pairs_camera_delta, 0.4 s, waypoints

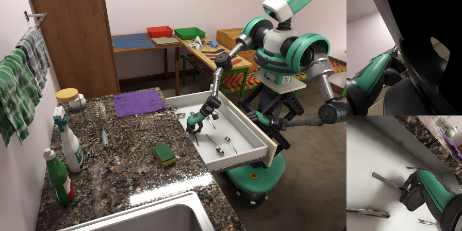R 117 105 1284, 0 82 57, -99 8 -12, 0, tips 18 37 106, 19 53 108, 7 44 66, -10 42 59, -22 41 53. L 427 32 1341, -88 34 34, 47 75 47, 0, tips 19 -43 122, 22 -56 125, 5 -47 122, -13 -52 121, -27 -54 110. Base. Camera 826, -1 -82 -57

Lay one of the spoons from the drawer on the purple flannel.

R: position x=+0 y=-8 z=-5 thumb thumb_x=+1 thumb_y=+4 thumb_z=-2 index index_x=+1 index_y=-4 index_z=-1 middle middle_x=+0 middle_y=+0 middle_z=-1 ring ring_x=+0 ring_y=+1 ring_z=-1 little little_x=+1 little_y=-1 little_z=+1 | L: position x=+1 y=-3 z=+0 rotation rx=-0.1 ry=+0.2 rz=+0.0 thumb thumb_x=+1 thumb_y=-31 thumb_z=-18 index index_x=-2 index_y=+21 index_z=-11 middle middle_x=+0 middle_y=+0 middle_z=+0 ring ring_x=+0 ring_y=+0 ring_z=+0 little little_x=-1 little_y=+1 little_z=+0 | base forward=+0 left=+0 turn_left=+0.0
